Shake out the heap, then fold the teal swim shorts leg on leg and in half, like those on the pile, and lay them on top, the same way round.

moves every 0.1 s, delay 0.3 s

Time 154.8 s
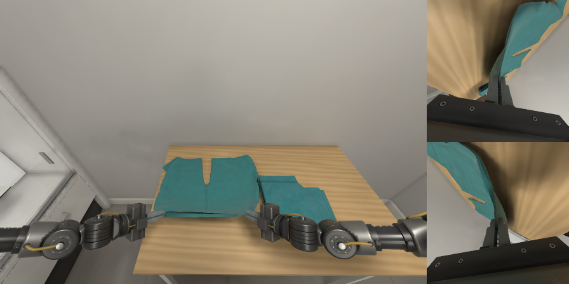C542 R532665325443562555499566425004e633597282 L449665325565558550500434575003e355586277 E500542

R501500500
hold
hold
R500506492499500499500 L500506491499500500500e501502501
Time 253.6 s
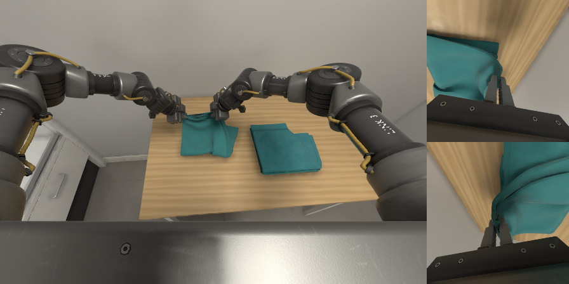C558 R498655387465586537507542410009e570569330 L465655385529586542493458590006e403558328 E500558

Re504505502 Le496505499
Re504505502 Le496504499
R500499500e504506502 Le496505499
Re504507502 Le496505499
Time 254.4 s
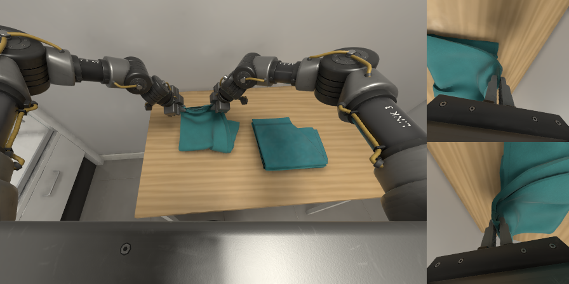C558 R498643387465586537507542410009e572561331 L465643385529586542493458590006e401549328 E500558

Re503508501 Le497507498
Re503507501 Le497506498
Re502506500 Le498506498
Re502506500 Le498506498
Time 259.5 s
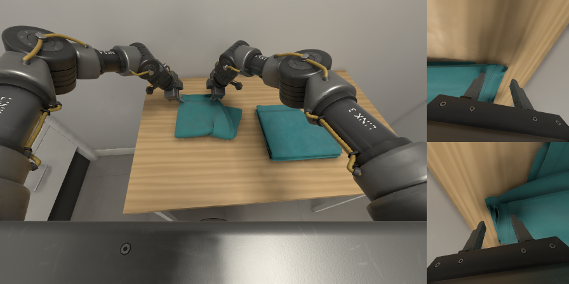C558 R496641408471587541507544411055e550562331 L461641406523586545493455589055e413551331 E500558

R499500510506500501500 L499500509506500500500
R499499513507500501500 L499499512507500500500
R499499512507500501500 L498500512507500500500
R499499512507500501500 L499499512507500501500
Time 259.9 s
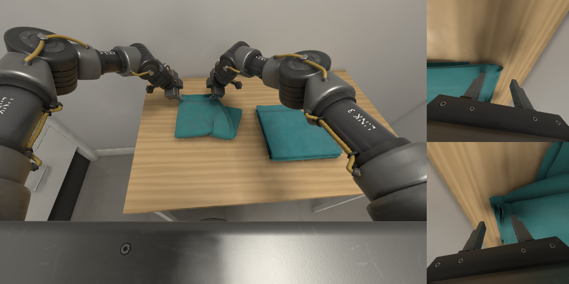C558 R496641411470584544506548413055e549562331 L461641409522584549493451587055e413552331 E500558

R499499512507500500500 L499499512507500501500
R499499512508500500500 L500498513507500501500
R499497512508500501500 L499498512507500500500
R499490510507500501500 L500490510507500500500e496502499
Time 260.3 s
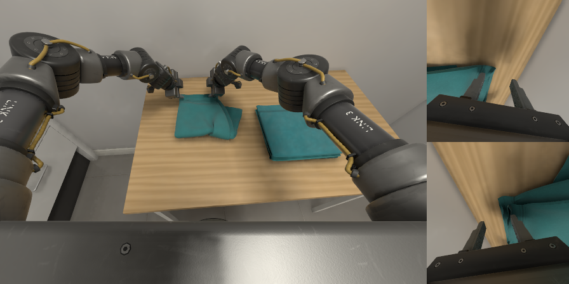C558 R495641415469580552506556418055e550565330 L461641414522579557494443582055e413554331 E500558

R500481509506500501500 L500481508506500500500e492495498
R499474507505500500500 L500474507505500501500e492489498
R499475506504500500500 L499475505505500501500e493489499
R499482504503500500500 L500483504e496491499
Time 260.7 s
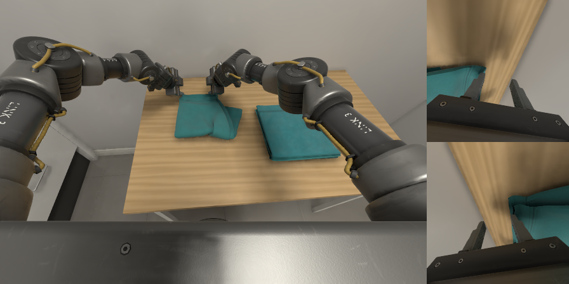C558 R495638420469574560506564423055e550566330 L460638418521574564494436576055e413556331 E500558

hold
L500499501
hold
hold
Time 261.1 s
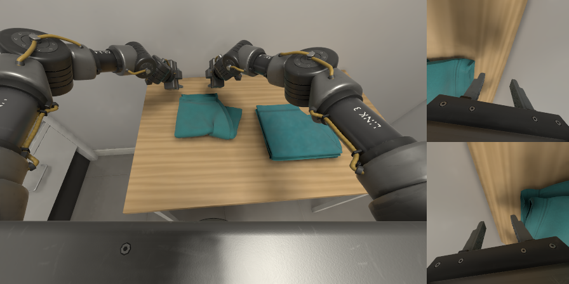C558 R495630422469571563506568427055e553562331 L460630421521571568495432573055e410552331 E500558

hold
hold
R500499499
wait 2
L500499499
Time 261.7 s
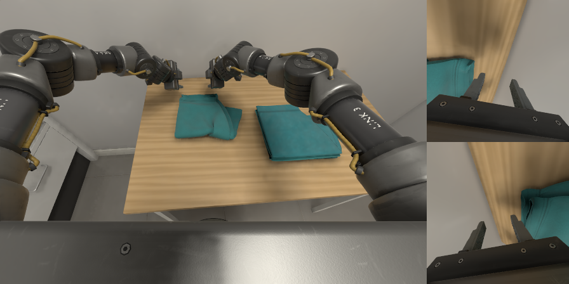C558 R495631422469571563506568427055e553562331 L460631421521571568495432573055e410552331 E500558

hold
hold
R500498500 L500498500
R500492500e501492500 L500493500e500494499
R500485500e501485500 L500485500e499485499
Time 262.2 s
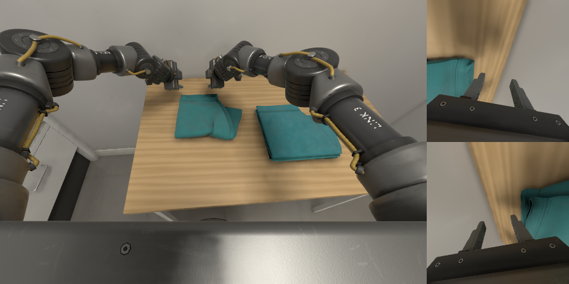C558 R495631422469571563506568427055e553561331 L460631420521571568494432573055e410552331 E500558

R500477499e502477500 L500477500e500479499
R500472498e503473500 L500471499e498474499
R501473499e502474500 L500473499e499474500
R501476500e500476500 L500475500e500475500
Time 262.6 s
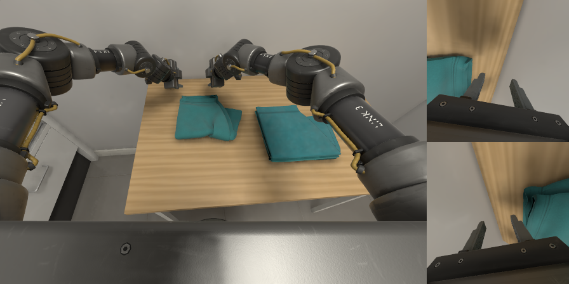C558 R495630422469571563506568427055e553561331 L460630420521571568494432573055e410552330 E500558

R500478500e500478500 L500478500e500477500
R500480500e500480500 L500480500e500480500
R500479500e500480500 L500480499e500479500
R500479500e500480500 L500479500e500480500
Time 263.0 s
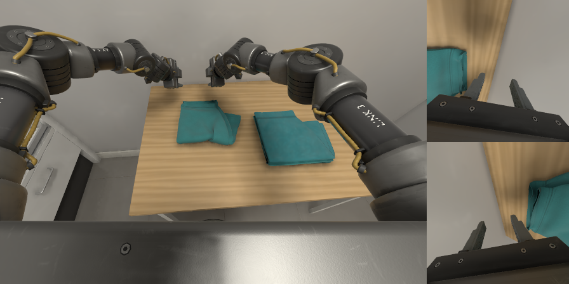C558 R495628422469571563506568427055e554559332 L460629421521571568494432573055e410551331 E500558

R500482500e499482500 L501481500e500481499
R500482499e500481500 L500482500e500482500
R500481500e500481500 L500482500e500481500
R500485500e499484499 L500485500e500484500
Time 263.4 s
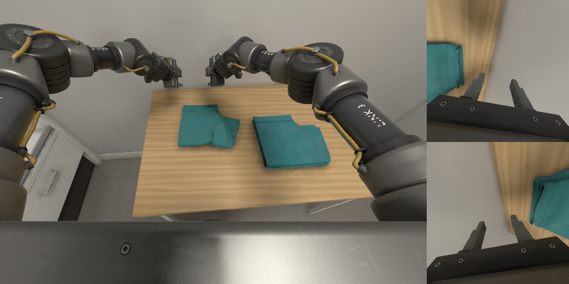C558 R495628422469571563506568427055e554560332 L460628421521571568494432573055e410551331 E500558

Re498492499 Le502490499
R500498500
L500501500
hold
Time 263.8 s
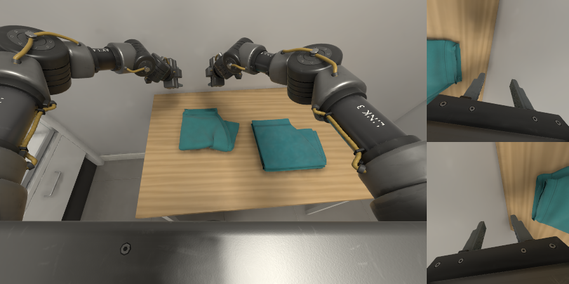C558 R495629422469571563506568427055e554561332 L460629421521571568494432573055e410552331 E500558

R500499500
hold
R502501490498501500503 L501500491498500500503
R506503475495502500500 L504503477495500500500
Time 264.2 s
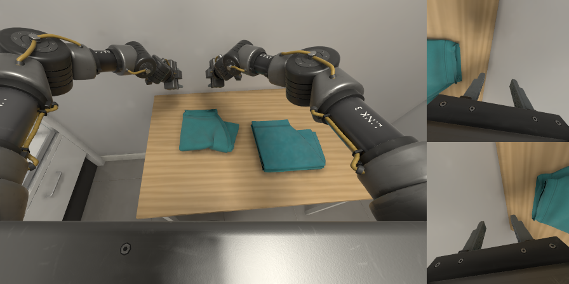C558 R495630422469571563506568427055e553561331 L460630420521571568494432573055e410551330 E500558

R510505463493504500504 L506505465492500499504
R513506458491504500500e531491502 L508506459491500499500
R512506457490504499500e524492501 L508506459491499500500
R512507458490504499500e522492500 L507507459491499500500
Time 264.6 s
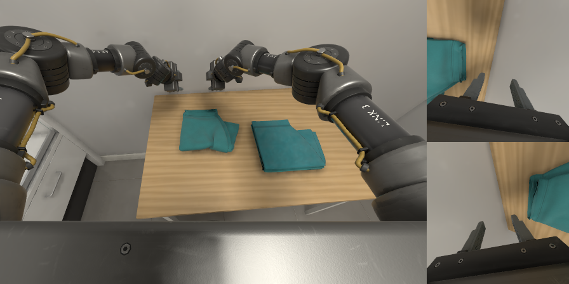C558 R496631416470573561504565424059e557560331 L461631415521573565494435576059e409551330 E500558

R511507458491504499504 L507507460490500500504
R512507458491504499500 L507507460490500500500
R512507457490503499500e511500499 L507507460490500500500e497493499
R512508456490503499500e515499498 L507507459490500499500e499492499
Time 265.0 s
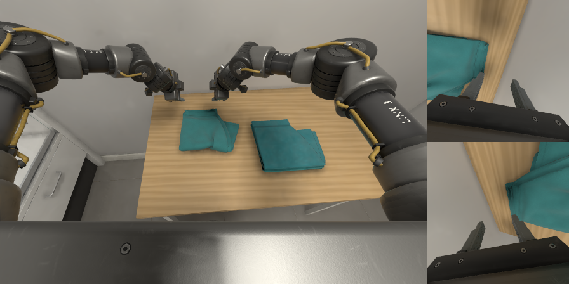C558 R501633400474580553500555417063e568557332 L464634399521580556493444583063e404548329 E500558

R511510460490504500500e513501498 L507509462491500499500e500497500
R509516465491504500500 L506515468491500500500
R508521471491503500503 L505520473491500500503
R507523473492503500500 L505522475492500500500
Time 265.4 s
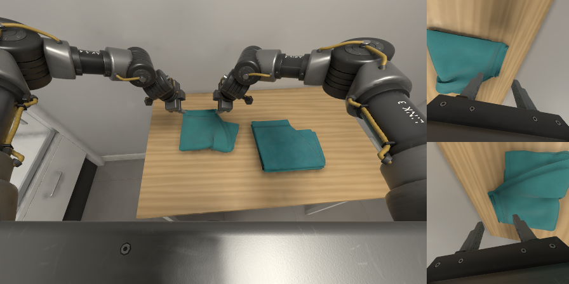C558 R505636383477587544497545411063e575556332 L466637383521587545493456589063e403546329 E500558

R507522474492503500500 L505522475492500500500
R507522473492503500500 L505522475492500500500
R507521472492503500500 L505521474492500500500
R507522472492503500500 L504521474492500500500
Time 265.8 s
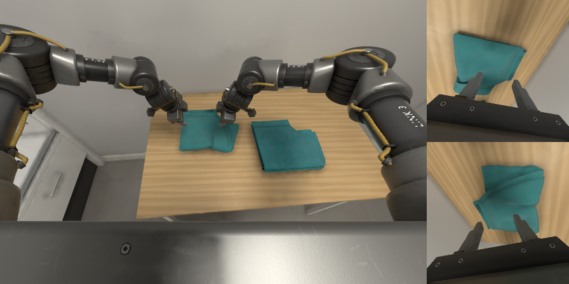C558 R507643373478590537493536407066e579560331 L468643374521591536493464593065e403549329 E500558

R507521473492503500500 L504521475492500500500
R507522474492503500500e504512497 L504522475492499500500e506512501
R506517479493503500500 L504517480494500500500
R503509488 L503509489497500500500
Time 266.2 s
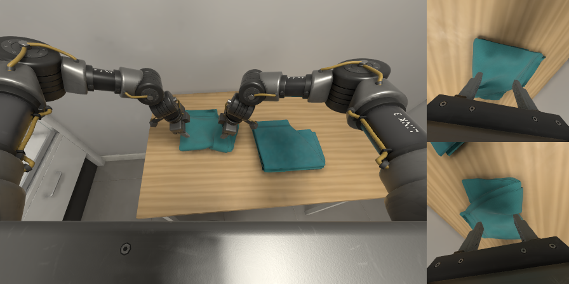C558 R510653361479594527488525404066e581566330 L470653363521594525493476597066e405554329 E500558

hold
hold
hold
hold
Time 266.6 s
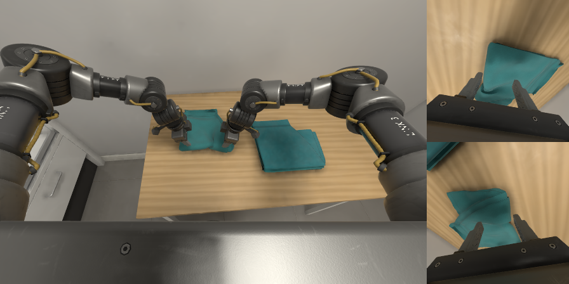C558 R512658354480596520485517403066e582569328 L471658356521596519492482598066e406558329 E500558

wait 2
R500500500
hold
L500500501
hold
L500500500
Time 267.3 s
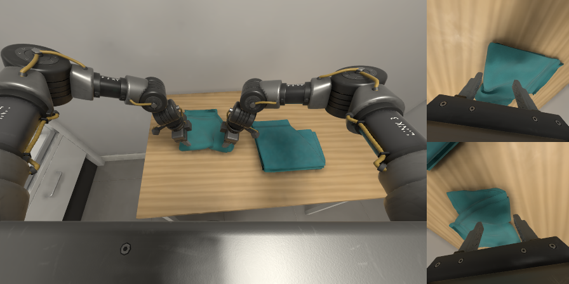C558 R512658354480596520485517403066e582569328 L471658356521596519492482598066e406558329 E500558

R501505498500500500497 L500506498500500500495
R501515495501500500500 L501516495
R502523493 L502525493501500500490
R502526492501499499497 L503529493
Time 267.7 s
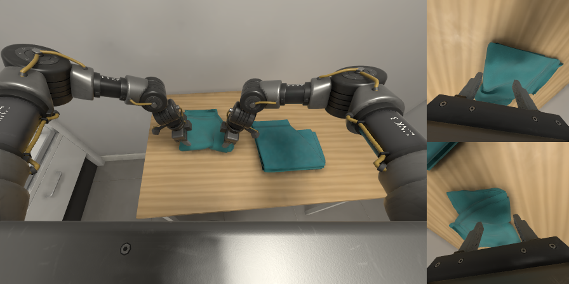C558 R512658354480596520485517403066e582569328 L471658356521596519492482598066e406558329 E500558

R502523494 L502526495
R500520496501499500500 L501520497
R500516499 L501514499
R500515500 L500512500e504505500
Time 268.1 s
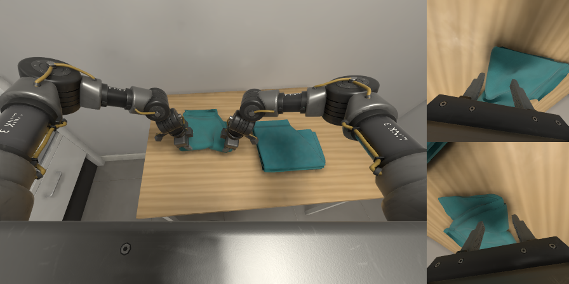C558 R513665352481596521485518403060e582575327 L472666354521596520492482598056e408564329 E500558

R500514500 L500512500
R500515500 L500512500
R500511501 L500510500
hold
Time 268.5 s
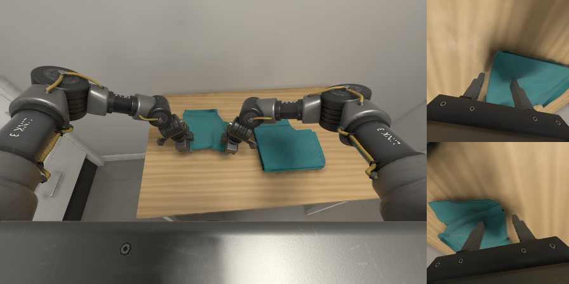C558 R513673351480596522486519403060e582580326 L472674354521596520492482598056e409569328 E500558

R500501500
L500500500
hold
hold
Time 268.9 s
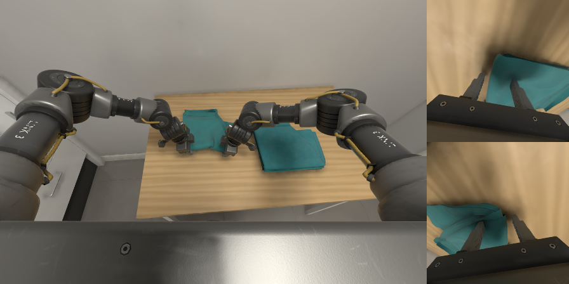C558 R513677351480596522486519403060e581582325 L472677354521596520492482598056e410572328 E500558

R500501500 L500501500
R500502500 L500502500
R499503500 L501503500
R499503500
R499503501 L501502500
R500502501 L500502501
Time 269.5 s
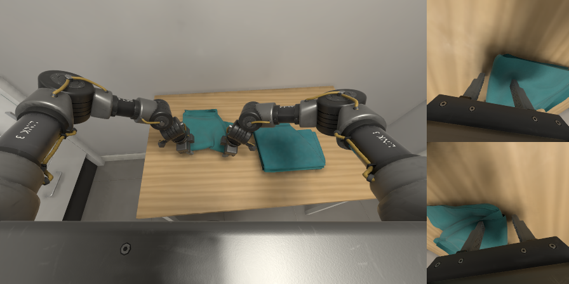C558 R513678351480596522486519403060e581583325 L472678354521596520492482598056e410572328 E500558

R500502501 L500503500
R500503501 L500503500
L501503501
R500502501 L501503501
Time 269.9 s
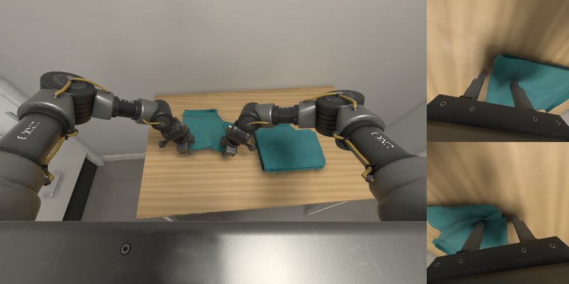C558 R513678351480596522486519403060e580583325 L472678354521596520492481598056e411573328 E500558

hold
hold
R499503501 L501502501
hold
hold
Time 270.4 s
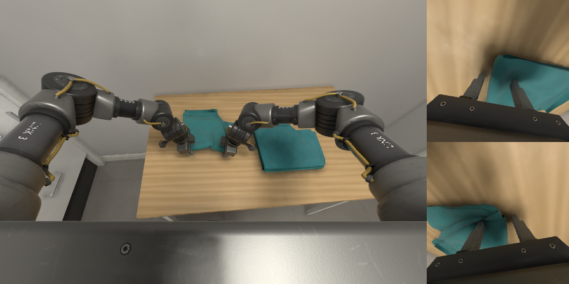C558 R513679352480596521486519403060e580584325 L472679354521596519492482598056e411573328 E500558

R500502501501500500494 L501502501501500500495
R500502502502501500500 L501502502502500500500
R500502504503501500488 L500502504503500500491
R500502505503500500500 L500502505503500500500
R500502505503500499494 L499502505503500500494
R501502506504500499500 L499502506504499500500
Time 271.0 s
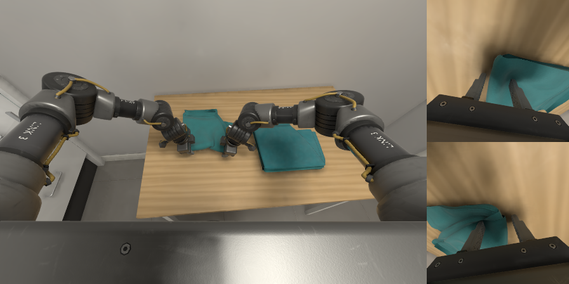C558 R513678352480596521486519403059e580584325 L473679354521596520493481598051e411573328 E500558

R500501506505500500490 L499501505504499500490
R500502507505500500490 L499502506505500500490
R500501505505500499496 L500502505505501500497
R500502505506500499500 L500502505506500500500
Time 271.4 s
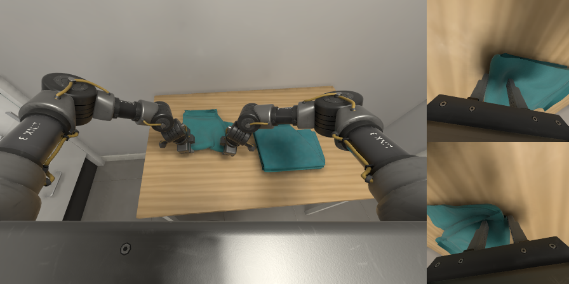C558 R513679353482595525486523404043e580584325 L472679356521595524492477597040e411574328 E500558

R501502506507500499490 L500502506507499500490
R501502507507500500500 L500502506507500501500
R501501505506500499491 L500501505506500501493
R501502506505501500490 L500502505504500500500
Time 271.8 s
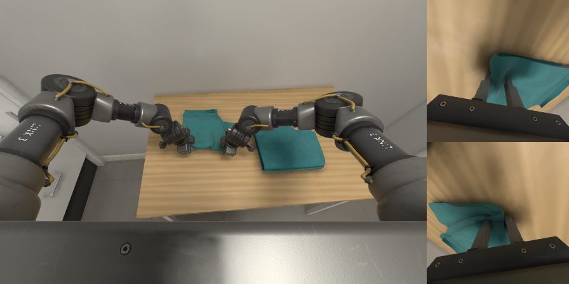C558 R513678355482593531487529405033e580585325 L472679357521593530493471595028e410574328 E500558

R500501504502500500495 L499501504502500500494
R500501503 L499501503
R500501503500500500493 L499502502500500500494
R500502502500500500493
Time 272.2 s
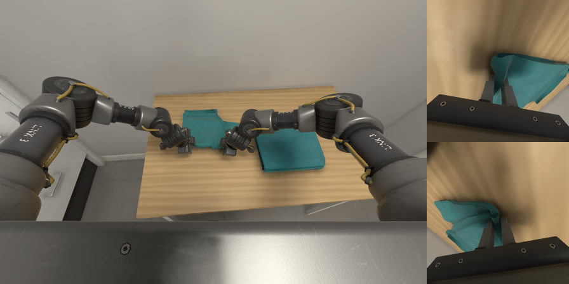C558 R513679356483591538487537408015e581585324 L472679358520591537493464593016e409575327 E500558

hold
hold
hold
R500503501 L499504501499500500504
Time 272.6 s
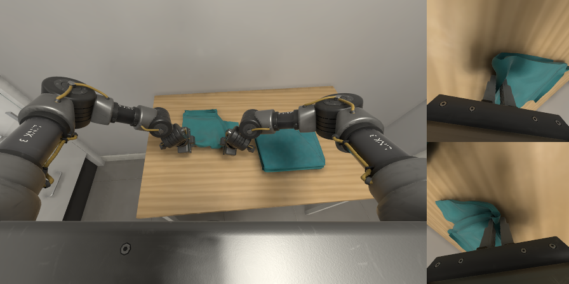C558 R513679357483590540487538408011e581585324 L472678360520590538492462592010e409575327 E500558

L499504501499500500490
hold
L499503500
hold
R500503501
hold
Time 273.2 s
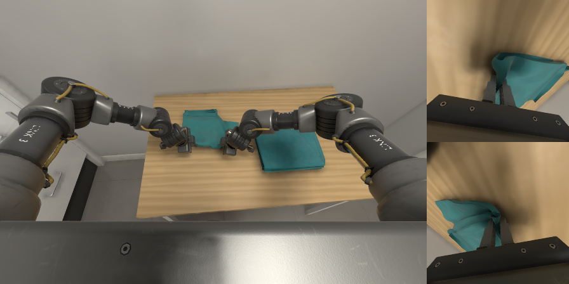C558 R513679357483590540487538408011e581585324 L472678360520590539492462592009e409575327 E500558

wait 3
R500503501
hold
hold
R501496502500499500500 L498497500499500501500
R501489503500498500500 L497491500
R501484504500497499500 L497486500500501501500
R501481503501496499500 L498482500501501501500
R502477504502495500500 L498477501502500501500
R502475506503494501500 L498475501503500500500
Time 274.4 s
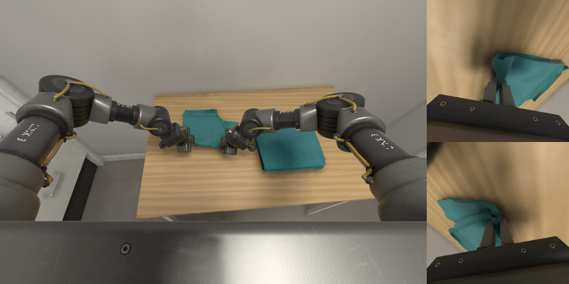C558 R513677357483590540487538409011e582584324 L472677360520590539492462592008e409574327 E500558

R502474509503494501500 L498474503503500500500e495482502
R502474509503494501500 L498475503503501500500e494481502
R502473509503494501500 L498474504504501500500e494480502
R502475508503494500500 L497476502504501499500
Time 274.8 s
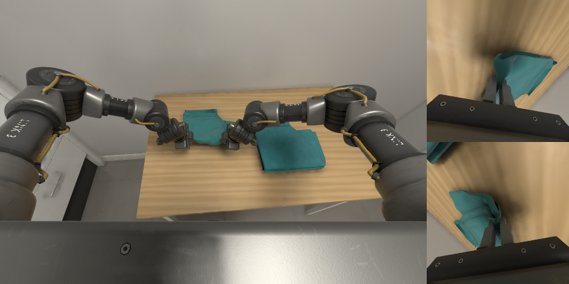C558 R514670359481589541493540409011e585579325 L471670360519590540493461592008e406569327 E500558

R501483505502496500500 L498484501
R500493501501498500500
hold
hold
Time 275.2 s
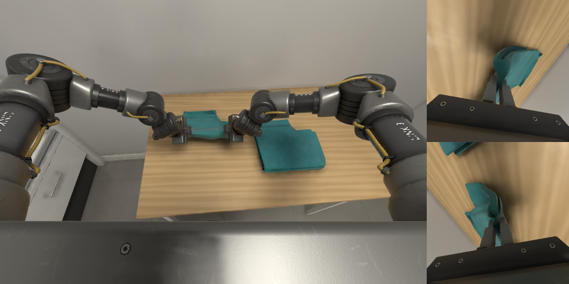C558 R515658363476587543501544410011e589572326 L470658361520587544494456590008e404561328 E500558

hold
hold
hold
L500499499
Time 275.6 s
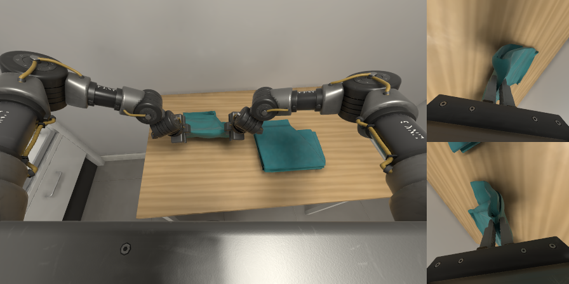C558 R515656363475587543502545411011e590571326 L470657361520587545494455589008e403561328 E500558

hold
hold
hold
L500500499
R501494502501499500500e501493501 L500494500501500500500
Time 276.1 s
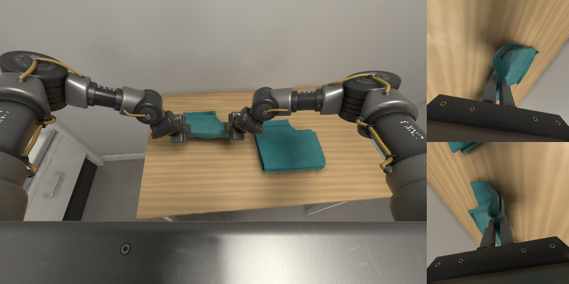C558 R515657363475587543502545411011e590571326 L470657361520587545494455589008e403561328 E500558

R501483505e504487502 L499483503502500500500
R502473508502498501500e506481502 L498472506503500500500
R502470508503498501495e508480502 L498469506503500500500
R503470508503497501495 L498469506503500500500
R502470508503497501495 L498470506503500500500
R503470509503498501500 L497470506503500499500
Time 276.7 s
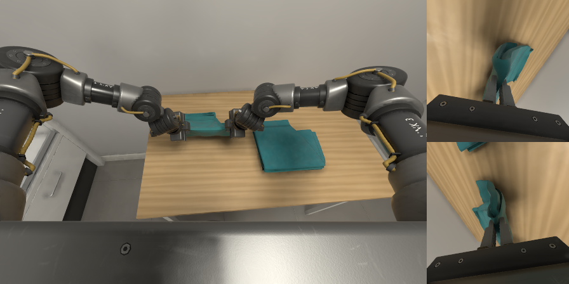C558 R515651365474586544503546411009e591567326 L470652362521586547494454588008e402557328 E500558

R503470509503498500500 L497470506503500499500
R503476507 L497475505
R502487503501499500500
L498496500501500501500
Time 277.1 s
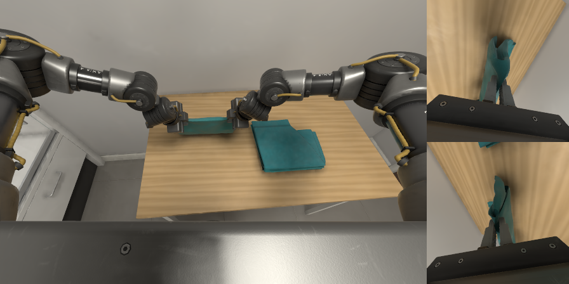C558 R516640368471584546505550413009e594560327 L469640365521584550493450587008e400549327 E500558

R503500501
hold
hold
hold
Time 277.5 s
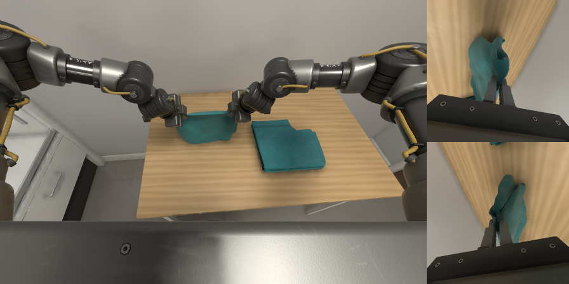C558 R516633370470583547507551414009e596556327 L469633366522583551493449586008e399545327 E500558

hold
hold
hold
hold
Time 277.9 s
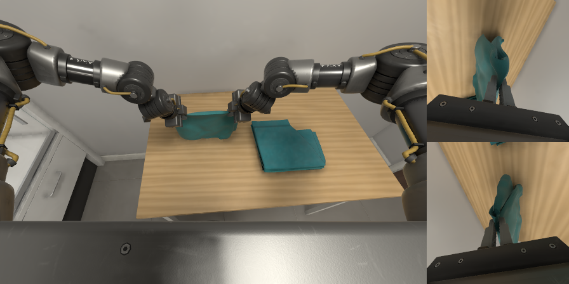C558 R516633370470583547507551414009e596556327 L469633366522583552493448585008e399545327 E500558

hold
hold
hold
hold
